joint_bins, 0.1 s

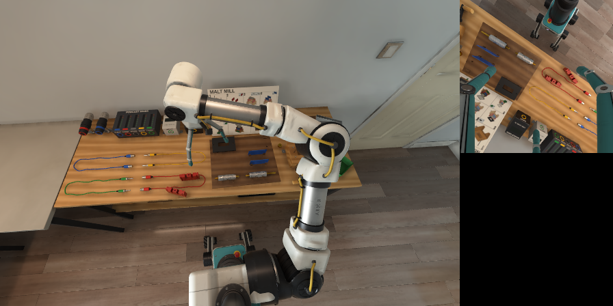R joints 139 14 -93 88 130 -98 -14, 522 49 385, 0 0 -100, 0 100 0, 175, tips 0 -96 200, 83 48 200, -83 48 200. Torso joints 254. Base. Camera 151 -15 979, 47 -6 -88, -13 -99 0

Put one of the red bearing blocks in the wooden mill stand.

128 130 128 129 128 128 127 255 128 128 128 128 128 128 128 128 128 128 121 137 132
